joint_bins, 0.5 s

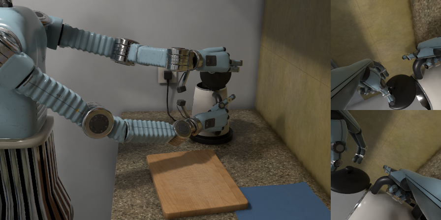R joints 47 -7 -7 34 137 -25 -42, 688 159 158, 3 100 7, 100 -4 2, 0, tips 67 133 68, 23 68 66, 6 68 60, -13 68 61, -30 72 73. L joints 72 21 -57 73 -11 -102 10, 677 137 306, 1 95 -32, -100 1 -2, 69, tips 16 -46 129, 26 -131 127, 7 -131 127, -9 -63 71, -21 -60 62. Torso joints 477. Camera 397 -1127 635, 7 93 -36, 100 -7 0

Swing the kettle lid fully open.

140 124 138 97 164 104 93 0 128 128 128 129 127 127 128 127 127 128 127 127 128 128 127 136 152 167 180 154 99 114 164 128 128 128 128 128 128 128 128 128 128 128 128 128 128 129 128
